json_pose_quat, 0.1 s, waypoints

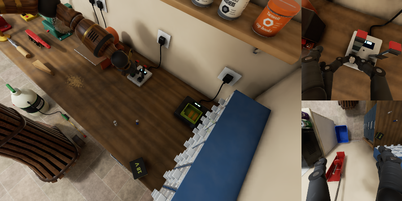R 666 30 573, 0 0 -100, 0 100 0, 126, tips 0 -75 145, 23 74 147, 0 74 147, -23 74 147. L 321 747 70, -16 47 -87, 96 27 -3, 7, tips 0 14 143, 23 -78 145, 0 -11 145, -23 -78 145. Camera 731 338 751, -25 41 -88, 78 62 7
{"right": {"position": [0.666, 0.030, 0.573], "rotation": [0.000, 0.000, -1.000, 0.000], "gripper": 0.126, "thumb": [0.000, -0.075, 0.145], "index": [0.023, 0.074, 0.147], "middle": [0.000, 0.074, 0.147], "ring": [-0.023, 0.074, 0.147]}, "left": {"position": [0.321, 0.747, 0.070], "rotation": [0.212, -0.585, -0.769, -0.145], "gripper": 0.007, "thumb": [0.000, 0.014, 0.143], "index": [0.023, -0.078, 0.145], "middle": [0.000, -0.011, 0.145], "ring": [-0.023, -0.078, 0.145]}}

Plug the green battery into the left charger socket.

{"left": {"position": [0.320, 0.747, 0.064], "rotation": [0.213, -0.590, -0.765, -0.147], "gripper": 0.000, "thumb": [0.000, -0.009, 0.131], "middle": [0.000, 0.026, 0.120]}}
